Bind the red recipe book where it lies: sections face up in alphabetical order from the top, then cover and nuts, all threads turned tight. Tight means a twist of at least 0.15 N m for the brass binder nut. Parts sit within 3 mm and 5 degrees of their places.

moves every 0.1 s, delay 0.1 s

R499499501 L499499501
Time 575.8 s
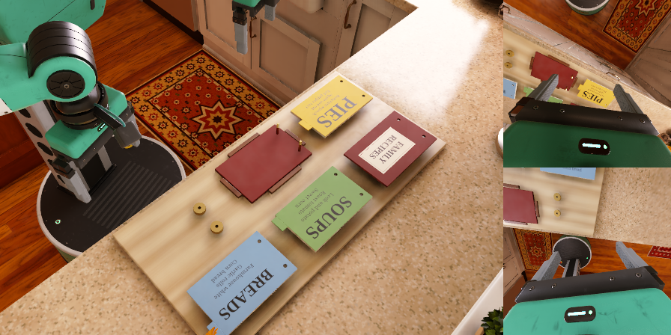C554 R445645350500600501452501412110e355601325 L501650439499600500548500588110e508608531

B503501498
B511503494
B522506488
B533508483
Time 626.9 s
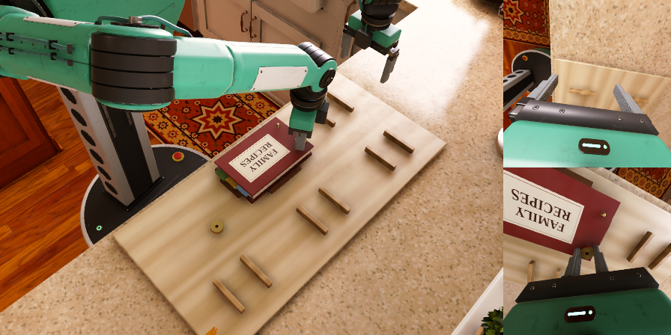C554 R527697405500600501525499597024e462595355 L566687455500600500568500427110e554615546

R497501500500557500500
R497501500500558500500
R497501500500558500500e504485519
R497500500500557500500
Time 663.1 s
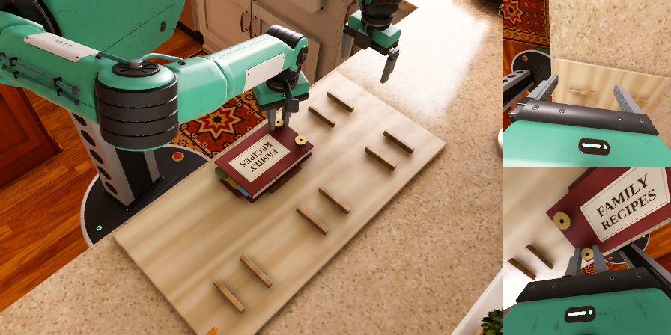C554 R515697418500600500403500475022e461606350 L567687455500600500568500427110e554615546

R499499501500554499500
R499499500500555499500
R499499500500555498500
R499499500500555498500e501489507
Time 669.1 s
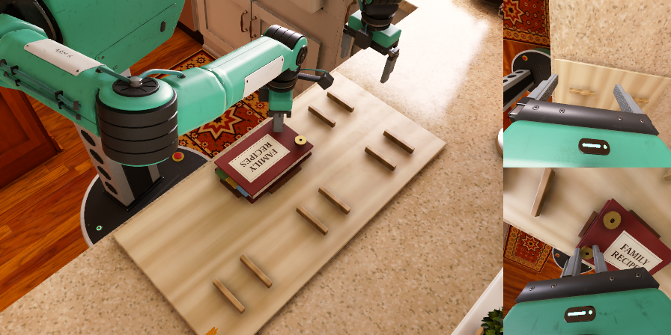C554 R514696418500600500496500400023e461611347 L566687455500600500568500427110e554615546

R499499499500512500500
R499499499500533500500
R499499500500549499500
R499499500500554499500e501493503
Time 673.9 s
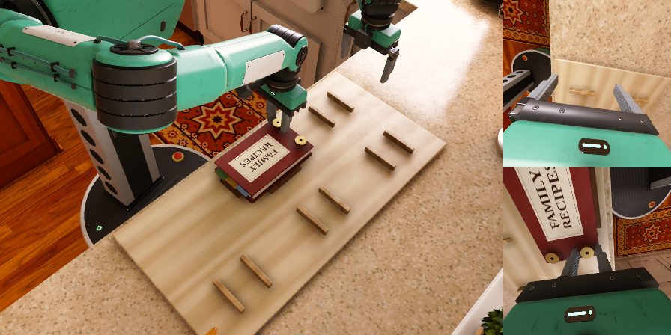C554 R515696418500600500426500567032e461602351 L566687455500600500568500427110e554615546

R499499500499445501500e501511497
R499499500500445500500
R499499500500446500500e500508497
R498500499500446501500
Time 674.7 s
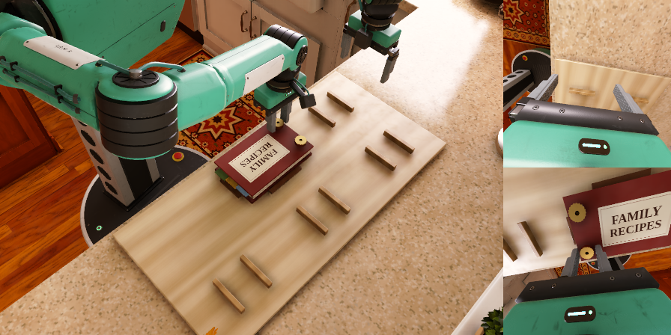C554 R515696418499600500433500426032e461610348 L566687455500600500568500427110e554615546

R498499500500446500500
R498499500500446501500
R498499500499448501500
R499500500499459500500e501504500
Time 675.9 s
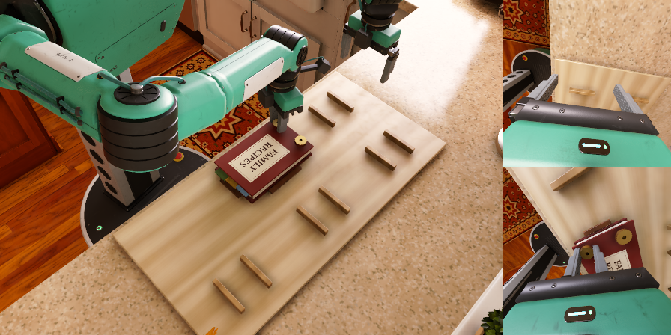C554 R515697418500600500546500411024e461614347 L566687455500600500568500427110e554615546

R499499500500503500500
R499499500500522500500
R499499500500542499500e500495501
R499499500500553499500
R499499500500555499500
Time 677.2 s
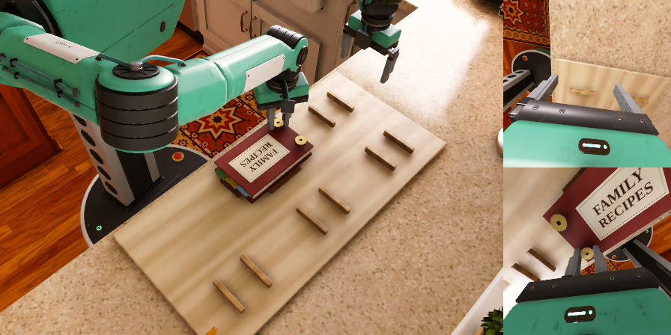C554 R515697418499600500401499484024e461607350 L566687455500600500568500427110e554615546

R499499500500555498500e500490504
R499499500500556498500
R499499500500556498500
R499498500500555499500e501489506
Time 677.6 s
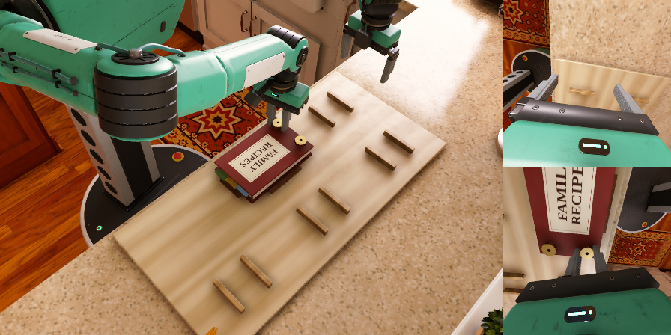C554 R515697418499600500420499559024e462603351 L566687455500600500568500427110e554615546

R498498500500555499500
R498498500499555499500
R498498500499556499500
R498498500500556499500e502486511
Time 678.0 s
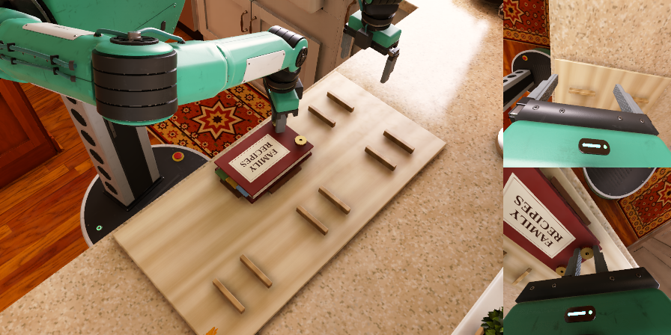C554 R515697418500600500486500599024e462598354 L567687455500600500568500427110e554615546

R498498500500555499500
R498498500500555499500
R499498500500554499500
R499498499500551499500
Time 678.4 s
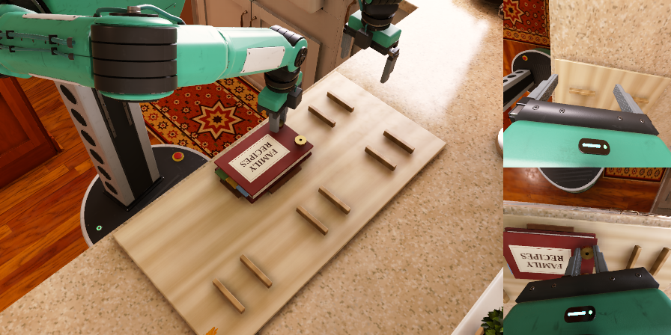C554 R514697418500600500561500579024e462592358 L567687455500600500568500427110e554615546

R499498499500542499500
R499498499500533500500
R498498500500519500500
hold
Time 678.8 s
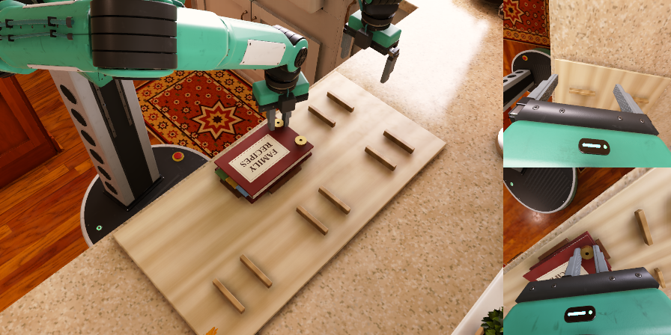C554 R515697418500600500595500530024e462588361 L567687455500600500568500427110e554615546

hold
hold
hold
R498498500500513500500e501495506
R498498500500522499500
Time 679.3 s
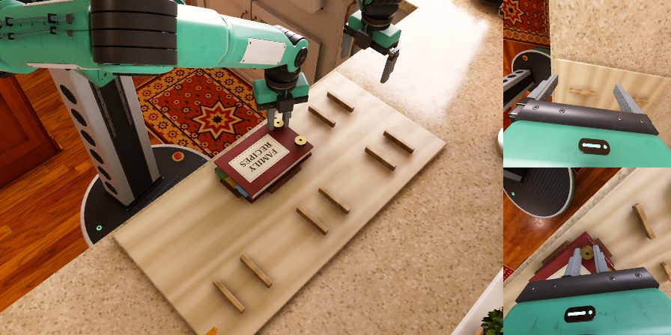C554 R515697418500600500597500525024e462587362 L567687455500600500568500427110e554615546

R498498500500518499500
R498499500500508500500
hold
hold
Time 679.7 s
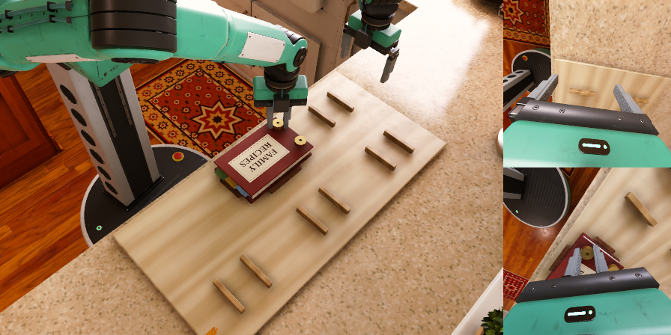C554 R515697418500600500600500503024e462584365 L567687455500600500568500427110e554615546

hold
R499499499500500500526
hold
hold
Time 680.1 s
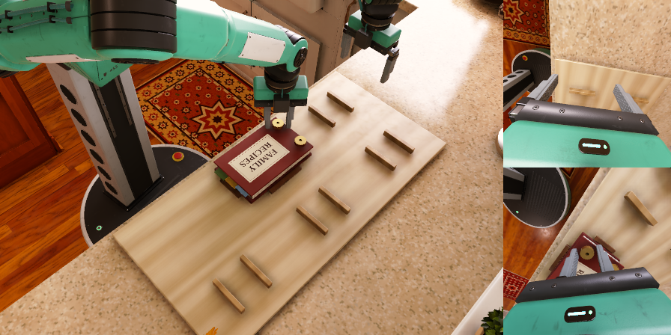C554 R515697418500600500600500503036e462584365 L566687455500600500568500427110e554615546

R498499500
R498497500
R498490500
R498481499
R493468495
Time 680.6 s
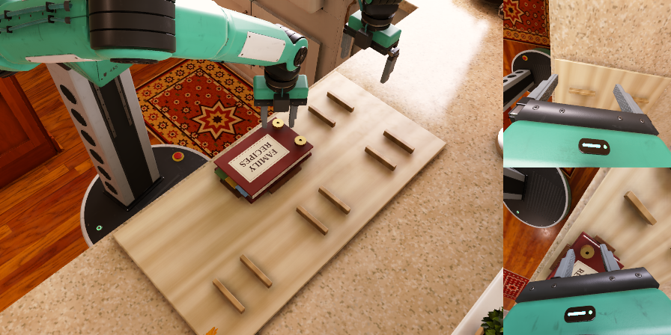C554 R514695418500600500600500503050e462584364 L567687455500600500568500427110e554615546

R487460490500500500540
R477461481500500500540
R470468474500500500540
R469475473500500500535
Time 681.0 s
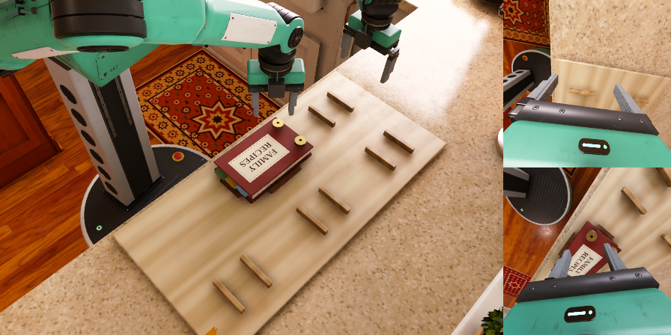C554 R510681414500600500600500503075e452575359 L567687455500600500568500427110e554615546

R473480476
R480486483
R487491490
R493496495
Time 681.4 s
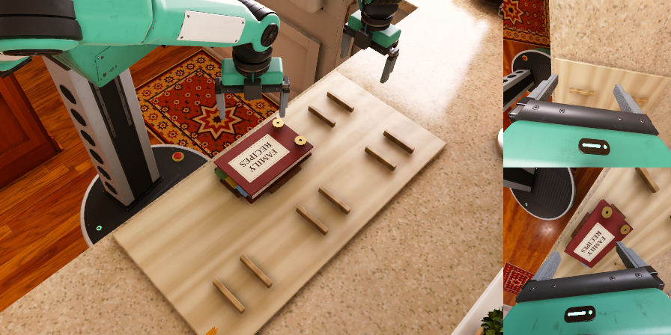C554 R499672404501600500600499503110e439569350 L566687455500600500568500427110e554615546

hold
hold
hold
hold
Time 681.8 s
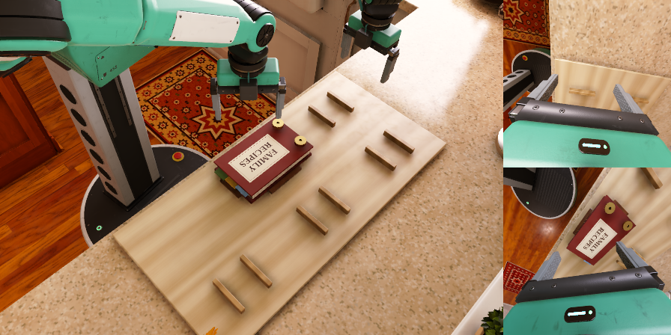C554 R498672403500600500600500503110e437569349 L567687455500600500568500427110e554615546

hold
R499500500
hold
hold
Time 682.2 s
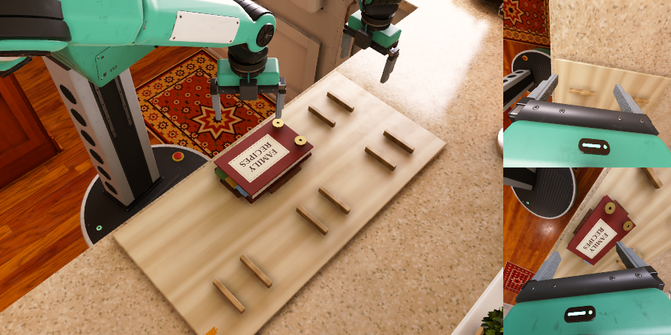C554 R498672403500600500600500503110e437569349 L566687455500600500568500427110e554615546

hold
hold
hold
hold
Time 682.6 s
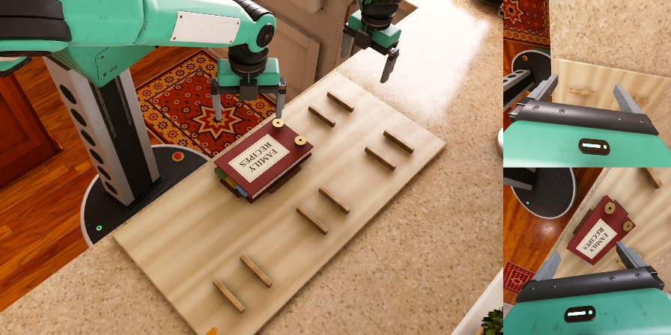C554 R498672403500600500600500503110e438569349 L566687455500600500568500427110e554615546

done
